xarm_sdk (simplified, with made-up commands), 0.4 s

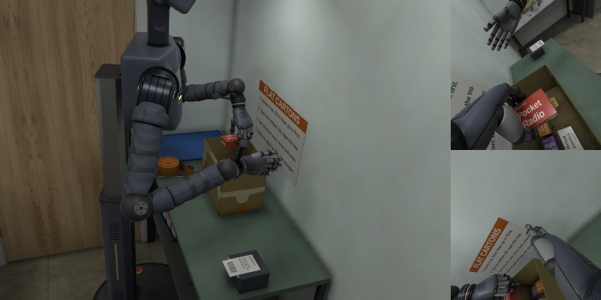R 410 -48 383, 3 100 -4, 95 -4 -32, 30, tips 56 104 74, 27 143 97, 4 154 102, -18 145 98, -40 125 83. L 357 199 291, -8 11 -99, -41 90 13, 54, tips 15 -11 124, 21 -80 125, 4 -80 125, -12 -79 121, -28 -76 109. Base. Camera 224 -1395 1153, 5 87 -50, 100 -1 8
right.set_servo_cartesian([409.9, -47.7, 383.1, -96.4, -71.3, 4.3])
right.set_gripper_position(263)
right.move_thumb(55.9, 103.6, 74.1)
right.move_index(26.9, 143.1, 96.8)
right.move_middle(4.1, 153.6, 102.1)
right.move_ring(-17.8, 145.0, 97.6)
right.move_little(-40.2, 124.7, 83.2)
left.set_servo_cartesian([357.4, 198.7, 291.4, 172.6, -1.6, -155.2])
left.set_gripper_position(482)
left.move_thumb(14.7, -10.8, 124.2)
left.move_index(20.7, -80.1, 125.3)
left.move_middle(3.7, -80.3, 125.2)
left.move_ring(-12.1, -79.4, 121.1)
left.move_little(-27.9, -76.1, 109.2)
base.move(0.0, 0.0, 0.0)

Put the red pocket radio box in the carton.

right.set_servo_cartesian([409.8, -48.0, 383.2, -96.3, -71.3, 4.3])
right.move_thumb(56.5, 104.0, 74.4)
right.move_index(27.0, 143.0, 96.8)
right.move_middle(3.9, 153.6, 102.1)
right.move_ring(-17.8, 144.9, 97.6)
right.move_little(-40.2, 124.9, 83.2)
left.set_servo_cartesian([371.3, 154.7, 214.2, 169.9, -0.2, -162.9])
left.set_gripper_position(350)
left.move_thumb(14.3, -25.9, 122.5)
left.move_index(21.2, -71.0, 124.3)
left.move_middle(3.9, -75.0, 124.3)
left.move_ring(-11.7, -76.8, 120.7)
left.move_little(-27.9, -76.3, 109.2)
